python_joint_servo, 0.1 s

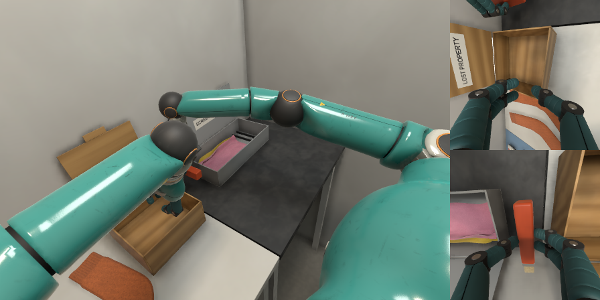R joints 135 17 -88 37 101 -89 -53, 652 58 920, 16 -4 -99, -18 98 -7, 22, tips 0 -18 144, 12 21 146, -12 21 146. L joints 149 87 -91 131 -90 86 -95, 484 220 1003, 50 10 -86, -84 -16 -51, 20, tips 0 19 146, 12 -18 147, -12 -18 147. Torso joints 346. Base. Camera 80 318 1392, 65 -49 -57, -66 -75 -11
right.servo_j([2.365, 0.296, -1.537, 0.637, 1.755, -1.552, -0.924])
right.gripper.move(0.022)
right.move_thumb(0.000, -0.018, 0.144)
right.move_index(0.012, 0.021, 0.146)
right.move_middle(-0.012, 0.021, 0.146)
left.servo_j([2.599, 1.510, -1.591, 2.279, -1.569, 1.503, -1.649])
left.gripper.move(0.020)
left.move_thumb(0.000, 0.019, 0.146)
left.move_index(0.012, -0.018, 0.147)
left.move_middle(-0.012, -0.018, 0.147)
torso.move(0.346)
base.move(0.000, 0.000, 0.000)

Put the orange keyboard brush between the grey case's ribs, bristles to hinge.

right.servo_j([2.376, 0.293, -1.530, 0.618, 1.755, -1.569, -0.936])
right.gripper.move(0.007)
right.move_thumb(0.000, -0.006, 0.140)
right.move_index(0.012, 0.010, 0.143)
right.move_middle(-0.012, 0.010, 0.143)
